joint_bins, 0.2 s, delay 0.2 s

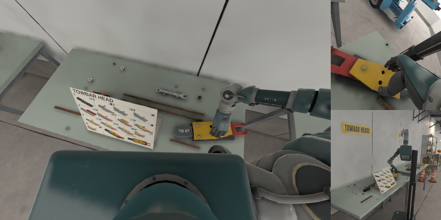R joints 76 67 -120 114 -86 76 47, 262 -279 98, 5 0 -100, -100 6 -5, 62, tips 12 9 124, 21 86 125, 4 86 125, -12 86 121, -27 87 109. Torso joints 885. Base. Head 1 69. Camera 107 -4 730, 36 1 -93, 2 -100 0

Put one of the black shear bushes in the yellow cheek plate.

128 127 130 121 132 130 123 164 128 128 128 128 128 128 128 128 128 128 128 128 128 128 128 128 128 128 128 128 128
